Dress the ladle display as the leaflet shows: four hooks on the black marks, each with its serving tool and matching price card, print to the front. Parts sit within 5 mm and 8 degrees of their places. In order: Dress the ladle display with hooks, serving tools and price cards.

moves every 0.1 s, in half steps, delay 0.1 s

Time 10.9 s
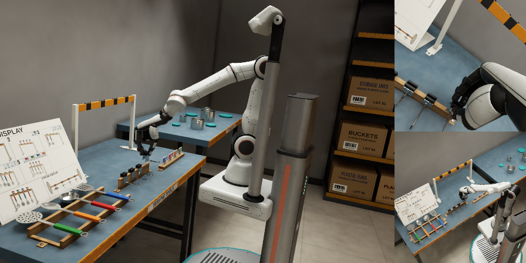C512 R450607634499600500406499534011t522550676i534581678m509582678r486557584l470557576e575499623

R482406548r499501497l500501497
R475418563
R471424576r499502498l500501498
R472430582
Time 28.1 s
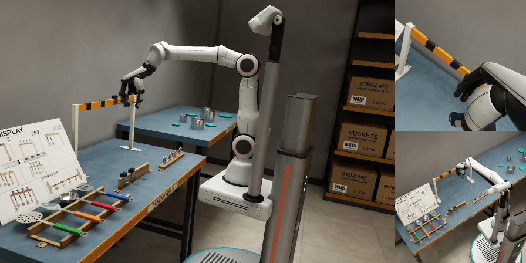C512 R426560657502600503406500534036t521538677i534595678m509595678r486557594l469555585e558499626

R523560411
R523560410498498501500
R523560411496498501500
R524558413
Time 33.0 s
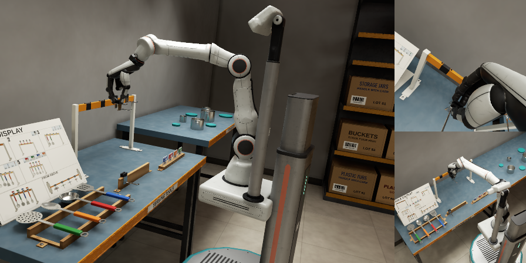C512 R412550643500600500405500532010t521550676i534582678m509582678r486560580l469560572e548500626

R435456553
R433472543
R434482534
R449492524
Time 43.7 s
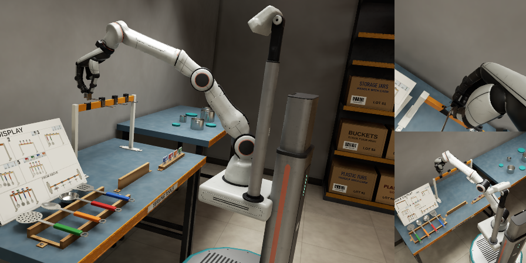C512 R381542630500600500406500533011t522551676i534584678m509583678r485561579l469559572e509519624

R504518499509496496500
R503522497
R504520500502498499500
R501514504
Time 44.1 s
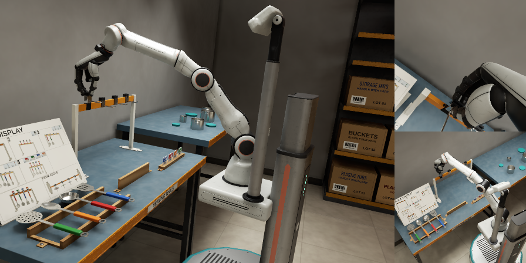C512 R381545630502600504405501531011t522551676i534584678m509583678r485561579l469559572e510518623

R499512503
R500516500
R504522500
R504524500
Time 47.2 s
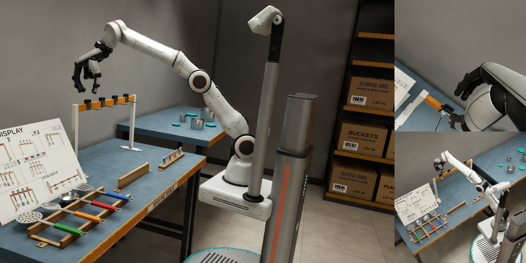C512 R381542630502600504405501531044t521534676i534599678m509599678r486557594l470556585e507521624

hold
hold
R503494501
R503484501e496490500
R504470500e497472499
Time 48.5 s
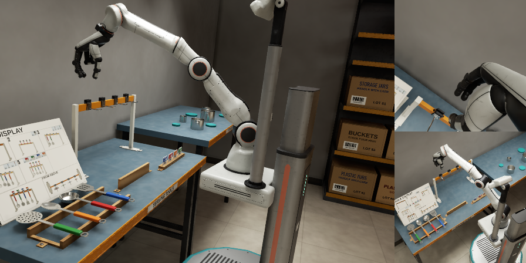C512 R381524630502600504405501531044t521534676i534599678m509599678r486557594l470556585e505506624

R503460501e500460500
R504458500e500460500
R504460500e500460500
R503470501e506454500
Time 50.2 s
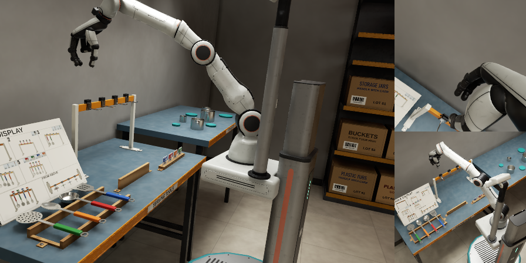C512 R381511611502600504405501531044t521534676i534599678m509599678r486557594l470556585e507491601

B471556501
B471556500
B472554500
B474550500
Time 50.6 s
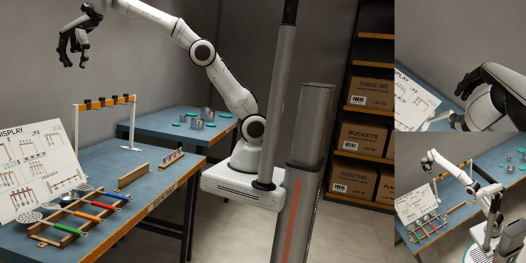C512 R380511587502600504405501531044t521534676i534599678m509599678r486557594l470556585e506491580

B477544500
B481537500
B486527501
B492516501
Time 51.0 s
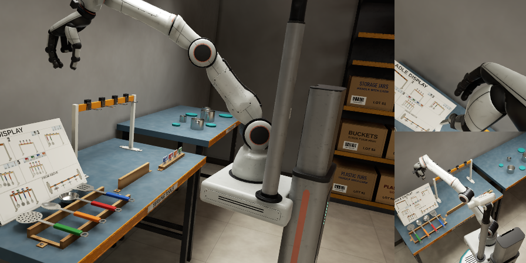C512 R380511564502600505405501531044t521534676i534599678m509599678r486557594l470556585e506491558

hold
hold
hold
hold
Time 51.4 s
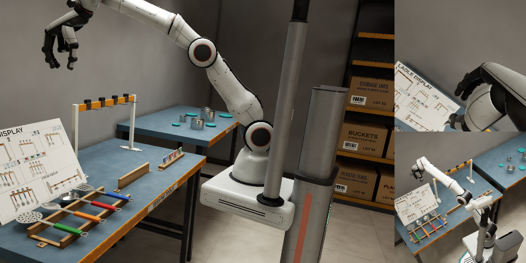C512 R380511560502600505405500531044t521534676i534599678m509599678r486557594l470556585e506491554

hold
hold
hold
R509508496504500499500
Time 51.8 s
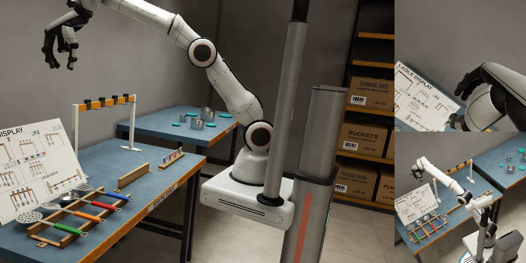C512 R380511560502600504405501531044t521534676i534599678m509599678r486557594l470556585e506491554

R515522490507498497500
R521534483514496497500
R525542482518494497500
R529550476523490498500
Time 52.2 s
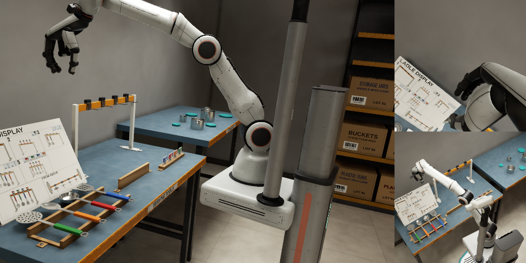C512 R382516558504599510404501529044t521534676i534599678m509599678r486557594l470556585e510487552

R533556474526488501500
R535558474527484504500
R535556474526480507500
R535556475524478508500
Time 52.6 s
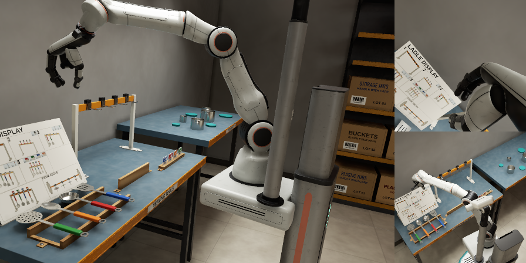C512 R388528553502596529402496521044t521534676i534599678m509599678r486557594l470556585e522479548

R536556477523474510500
R534554478521472509500
R536556477517470511500
R535556480513468510500
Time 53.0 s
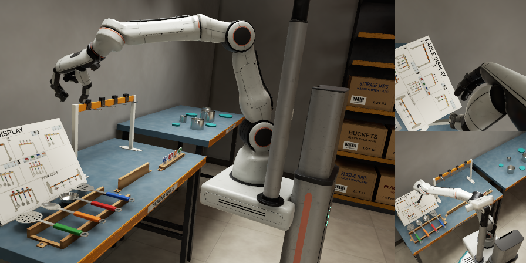C512 R394540549488588545401486500044t521534676i534599678m509599678r486557594l470556585e535474548

R536554482510466509500
R535554484505464507500
R535556484501464504500
R535556486499464503500
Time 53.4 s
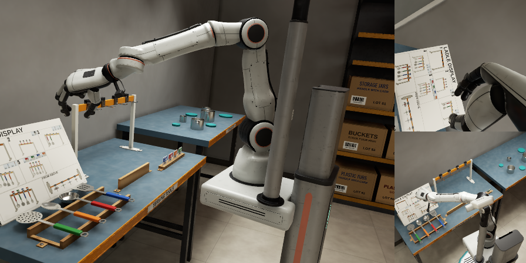C512 R400552544469583547406480473044t521534676i534599678m509599678r486557594l470556585e546471550

R533556485496466500500
R534556487492466497500
R527554487489466494500
R527558487487466490500
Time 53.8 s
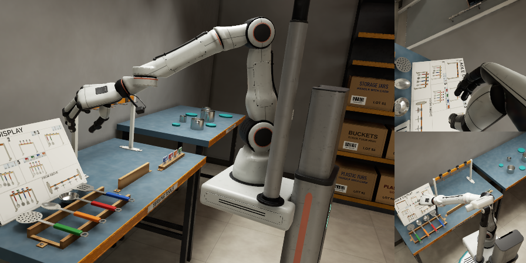C512 R406565540457583536417479449044t521534676i534599678m509599678r486557594l470556585e551470552

R527558487488468485500
R527558487489470483500
R525554488490470480500
R522550489489472478500
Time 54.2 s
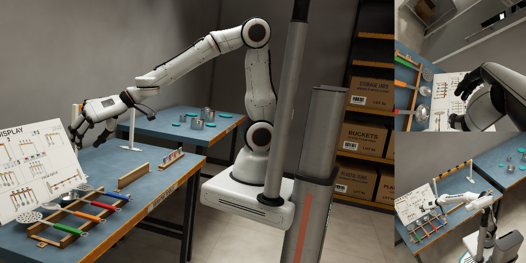C512 R413578535459589519430482431044t521534676i534599678m509599678r486557594l470556585e547470553

R520550490491472476500
R517548489492474475500
R516550487492474475500
R516552487495474476500
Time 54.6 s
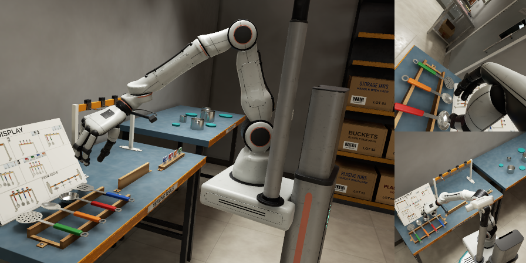C512 R419590531473596506444489418044t521534676i534599678m509599678r486557594l470556585e536473555

R516556487497474475500
R513556489497476475500
R509556490498480477500
R506552493500486483500
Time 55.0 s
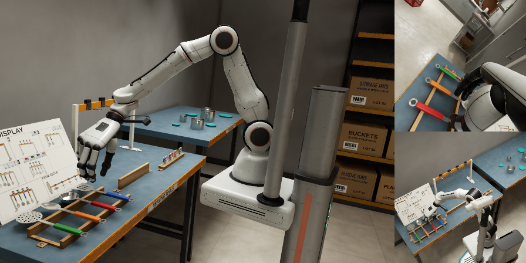C512 R423603527491600500461497408044t521534676i534599678m509599678r486557594l470556585e521480556

R505542496501492491500
R504522500499498496500
hold
hold
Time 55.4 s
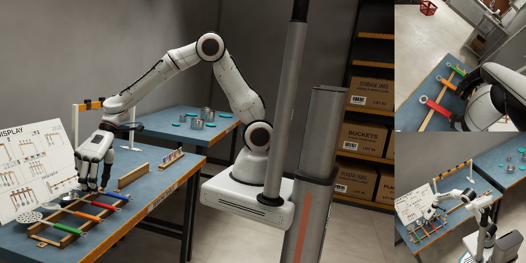C512 R425612526500600500467500405044t521534676i534599678m509599678r486557594l470556585e512485556

hold
R502498499
hold
R500498500
hold
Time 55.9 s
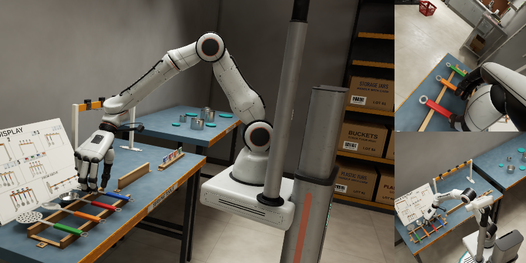C512 R424612526500600500467500406044t521534676i534599678m509599678r486557594l470556585e512485556

hold
hold
R503530507t500504500i500496500m500495500
R504560511500498500500
R506564510t500504500i500496500m500495500
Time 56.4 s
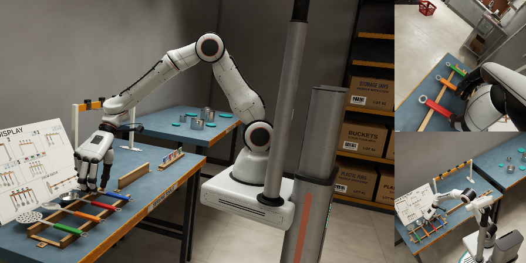C512 R424614527500600500467500406042t521535676i534598678m509598678r486557594l470556585e511486557

R502544506t500503500i500496500m500495500
R503530503t500503500i500496500m500495500
R503524501t500503500i500496500m500495500
R503514501t500504500i500496500m500495500
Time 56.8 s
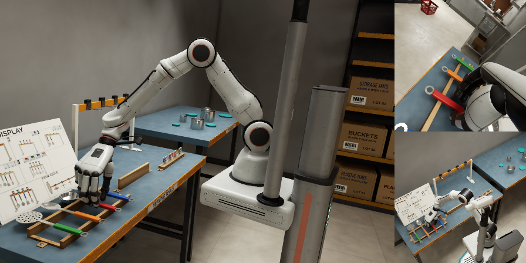C512 R424626528500600500468500405031t521539676i534592678m509591678r486557594l470556585e505491558

R502504499t500504500i500496500m500495500
Rt500504500i500496500m500495500
Rt500504500i500496500m500495500
Rt500504500i500496500m500495500
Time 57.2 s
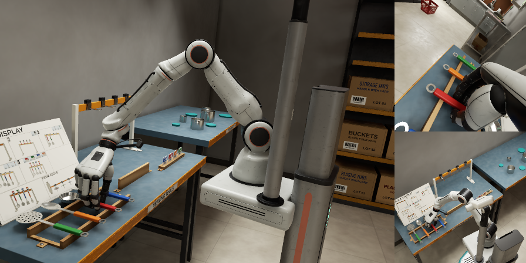C512 R424628528500600500468500405021t521544676i534587678m509585678r486557594l470556585e504492558

Rt500504500i500496500m500499500
Rt500499500i500495500
Ri500495500
Rt500508498i499498499m500495498r500500499
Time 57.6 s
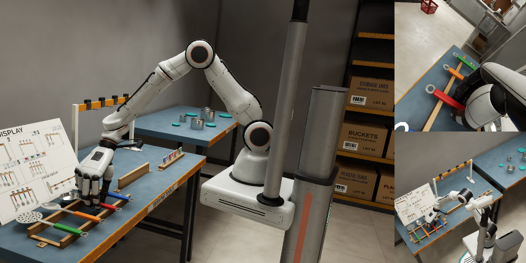C512 R424628528500600500468500405016t521546677i534583678m509583678r486557594l470556585e504492558

Rt502526492i498492496m499489495r500501497l500500497
Rt504539485i497486494m499483492r500500496l501500496
R503496501t505540483i497482492m498481490r500500496l501501496
R503480501r500500496l501501496
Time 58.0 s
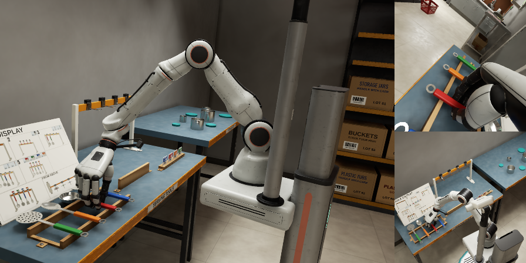C512 R424628528500600500468500405012t522548676i534582678m509582678r486557591l470556582e504492558

R501460502t504538484m499480490r500500496l501501496
R501438504494508502500i496482493r500501496
R504428509487514505500r500501496l500501497
R504426516481520507500
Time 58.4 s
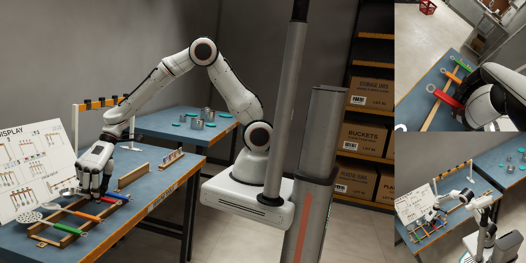C512 R424621528499600498466498406011t521549676i534581677m510582678r486557586l470557577e508488558

R502430521477526507500r500501496l500501497
R502438523475526508500
R502444527473526508500r499501497l500501498
R501452530473526508500
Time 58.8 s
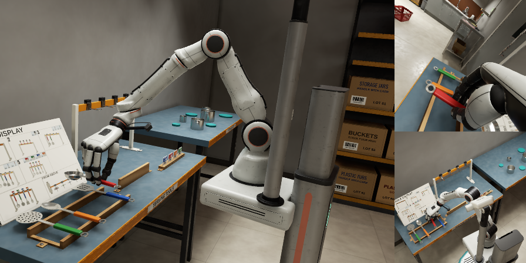C512 R424605531492598483451481415011t522549676i534582677m511582678r486558582l470558574e519482561

R502458532475528508500r499502499l500501499
R503460535476528509500
R502464538476526509500
R503470540473526508500r500502499
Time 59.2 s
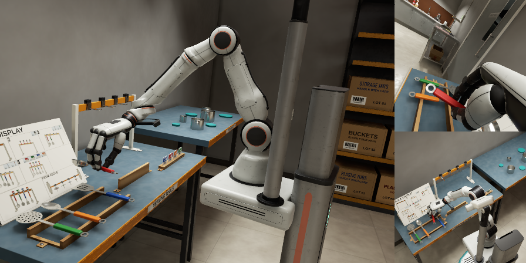C512 R424595537480592467437462432011t522549676i534582677m511582678r485560580l469559573e526478565

R502476538473526508500
R501480540476528509500
R501482540476528509500
R503484540475526508500
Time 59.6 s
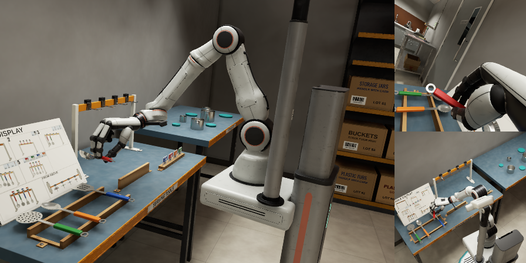C512 R423589545466583455428446456011t522549676i534582677m511582678r486561579l469560572e529477568

R503488540475526508500
R502490538476526509500
R502492538476526509500
R502494538475526508500
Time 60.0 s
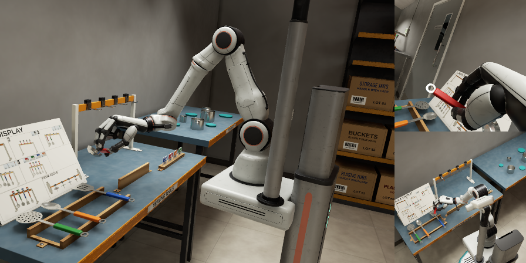C512 R422585554451571449426435482011t522549676i534582677m511582678r486561579l469560572e528478572

R502496538475526508500
R500496539476526509500
R500498539474528510500
R501498536474526510500
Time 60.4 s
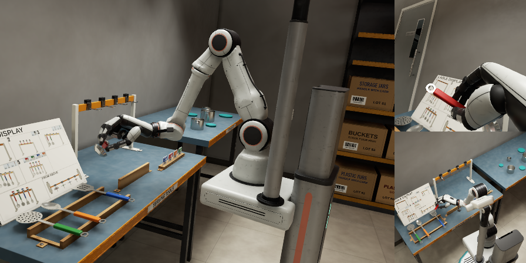C512 R421583563436557448429430510011t522549676i534582677m511582678r486561579l469560572e525481575

R501498536476526509500
R501498536475526508500
R500498534473528508500t505538484m497479489
R499498535474528510500
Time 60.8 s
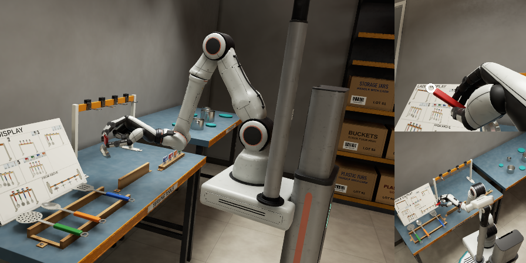C512 R420582571423543453439430537011t522549676i534582677m511582678r486561579l469560572e520484578

R499498535476526509500
R499496535476526509500
R498496533476528509500
R498498533474528510500
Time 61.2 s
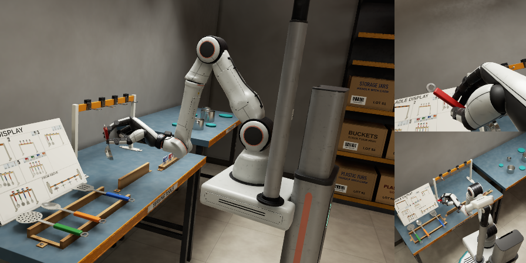C512 R419581580412529463453436561011t522549676i534582677m510581678r486561579l469560572e514488577

R496496534474526510500
R497496536474526510500
R497494536476528509500
R496494538476528509500
